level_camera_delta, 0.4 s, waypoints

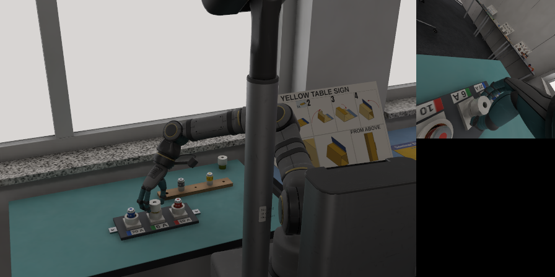R -159 733 1200, 0 100 2, -71 1 -71, 41, tips 13 12 105, 20 66 106, 6 66 105. Base. Camera 792, 0 40 92, 100 1 0

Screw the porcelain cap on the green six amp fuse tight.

R502502501498423500483t500509500i500492500m500491500 B500500500
